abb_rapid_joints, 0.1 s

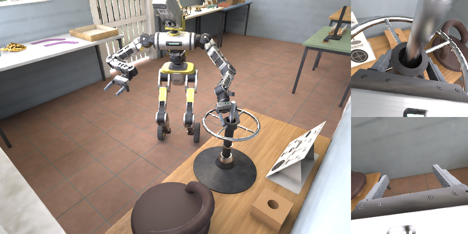R joints 30 60 -47 123 -8 -83 -96, 504 -356 426, 81 -47 -35, -50 -86 0, 110. L joints 47 38 -42 68 12 -48 -130, 688 394 365, 80 29 -53, 34 -94 0, 79. Torso joints 291. Base. Camera 1725 247 1094, -82 -13 -56, -14 99 -3
T_ROB_R: MoveAbsJ [29.8,60.2,-47.2,123.4,-7.9,-83.4,-95.9], vmax, fine, tool0;
T_ROB_R: g_MoveTo 109.8;
T_ROB_L: MoveAbsJ [47.4,37.8,-41.7,68.4,12.4,-48.2,-129.6], vmax, fine, tool0;
T_ROB_L: g_MoveTo 79.0;
Set_torso [290.5];
Set_base [0.0,0.0,0.0];

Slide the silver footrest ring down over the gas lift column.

T_ROB_R: g_MoveTo 110.0;
T_ROB_L: MoveAbsJ [45.5,36.3,-42.2,65.2,9.4,-44.4,-127.3], vmax, fine, tool0;
T_ROB_L: g_MoveTo 68.6;
Set_base [-0.1,0.0,0.0];
